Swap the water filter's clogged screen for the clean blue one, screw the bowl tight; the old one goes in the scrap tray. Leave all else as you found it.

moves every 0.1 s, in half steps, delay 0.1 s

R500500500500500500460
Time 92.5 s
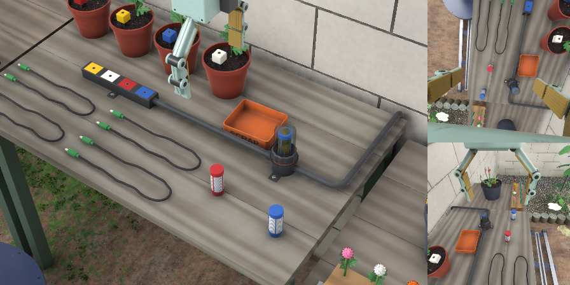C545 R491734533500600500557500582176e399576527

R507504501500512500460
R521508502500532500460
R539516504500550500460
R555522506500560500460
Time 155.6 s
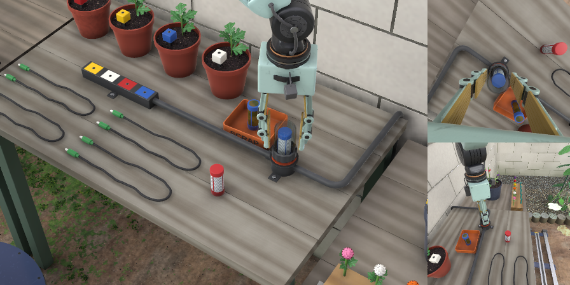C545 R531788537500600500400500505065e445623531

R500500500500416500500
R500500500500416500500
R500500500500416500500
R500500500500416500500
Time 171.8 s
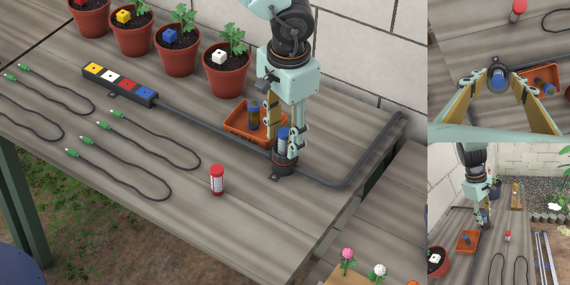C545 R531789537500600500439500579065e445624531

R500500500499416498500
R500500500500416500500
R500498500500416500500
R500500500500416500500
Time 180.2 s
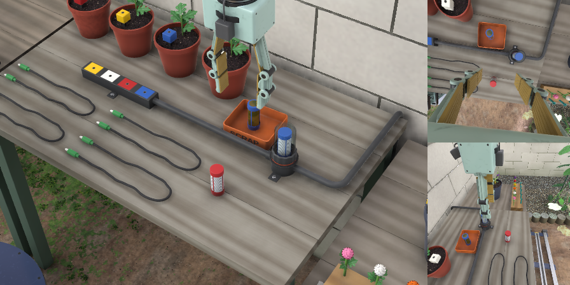C545 R507750536502600500583498444090e416589530

hold
hold
R500500500
hold
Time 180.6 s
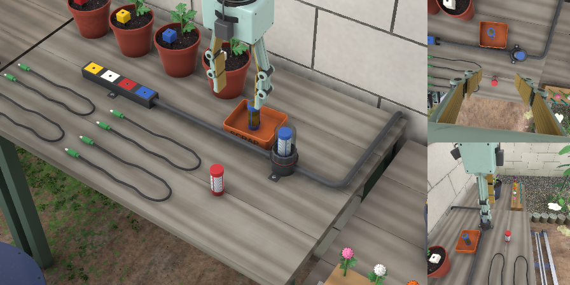C545 R506750536500600500583499444090e416589530

hold
hold
hold
hold
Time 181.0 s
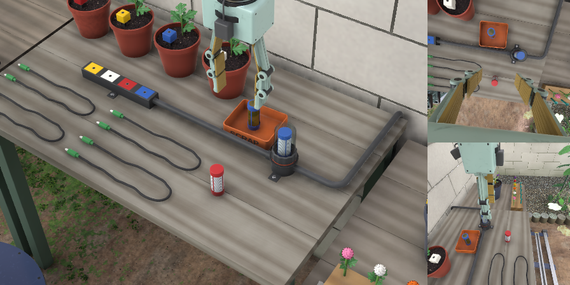C545 R506750536500600500583500444090e416589530

hold
hold
hold
hold
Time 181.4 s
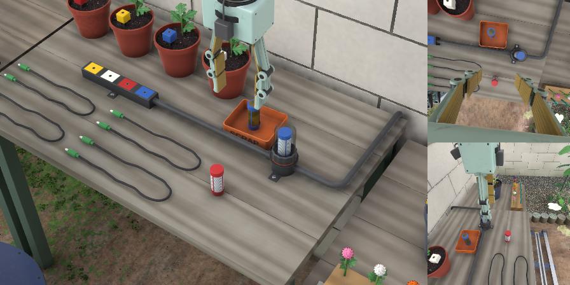C545 R506750536500600500583500444090e416589530

done
